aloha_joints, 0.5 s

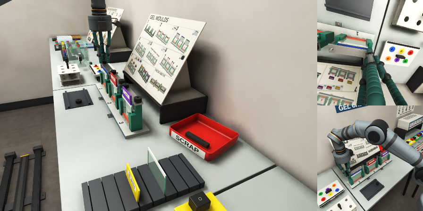R joints -34 5 50 62 -23 81 131, 604 315 136, 0 0 -100, -82 57 0, 23. Torso joints 751. Base. Camera 410 -656 399, 40 79 -47, 90 -44 2
[-0.591, 0.090, 0.875, 1.077, -0.399, 1.409, 2.280, 0.18, 0.751, 0.000, 0.000, 0.000]

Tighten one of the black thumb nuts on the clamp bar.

[-0.674, 0.199, 0.881, 1.065, -0.401, 1.415, 2.901, 0.11, 0.751, 0.000, 0.000, 0.000]
